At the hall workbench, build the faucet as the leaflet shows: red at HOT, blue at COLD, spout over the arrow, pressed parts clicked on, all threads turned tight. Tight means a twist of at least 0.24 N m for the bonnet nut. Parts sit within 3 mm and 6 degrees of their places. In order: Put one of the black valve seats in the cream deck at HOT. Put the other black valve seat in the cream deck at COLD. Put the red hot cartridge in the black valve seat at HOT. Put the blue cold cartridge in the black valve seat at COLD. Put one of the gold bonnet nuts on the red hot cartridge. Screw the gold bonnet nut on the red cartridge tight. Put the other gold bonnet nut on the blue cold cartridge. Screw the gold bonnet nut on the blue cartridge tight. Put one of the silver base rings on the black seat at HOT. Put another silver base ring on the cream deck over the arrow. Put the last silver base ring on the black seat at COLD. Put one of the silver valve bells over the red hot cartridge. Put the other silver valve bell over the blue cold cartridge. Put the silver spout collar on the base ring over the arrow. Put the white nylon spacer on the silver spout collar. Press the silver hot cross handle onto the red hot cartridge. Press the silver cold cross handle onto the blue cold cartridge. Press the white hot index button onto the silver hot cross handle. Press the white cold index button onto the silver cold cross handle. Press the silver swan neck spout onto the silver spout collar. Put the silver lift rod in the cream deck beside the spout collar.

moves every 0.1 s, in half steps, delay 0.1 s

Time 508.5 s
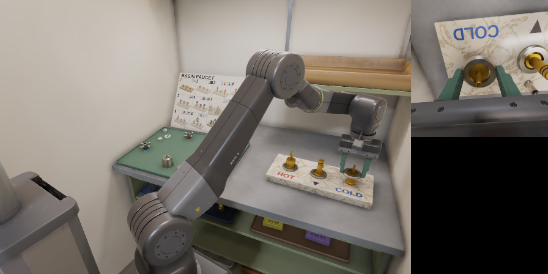C528 R616637425500600500414500552053e536540395

hold
R497516499
R497534499
R497546499
R497534499
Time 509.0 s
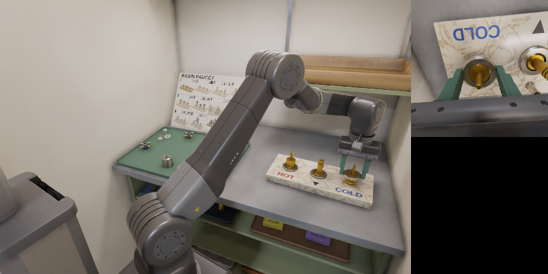C528 R616642425500600500414501552053e538542396

R496514498
hold
hold
hold
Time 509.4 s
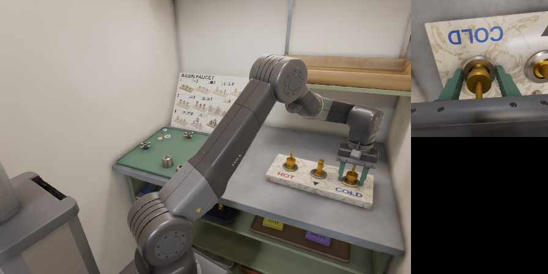C528 R616645425500600500414500552053e539543397

R498498501500500500513
hold
R497498499
hold
hold
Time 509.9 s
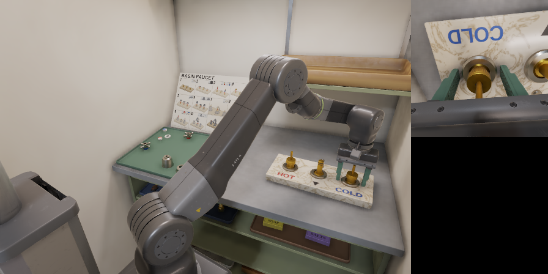C528 R616645425500600500414500552066e539543397

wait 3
R497476499
R497452499
R497422499
R493408500500500500492
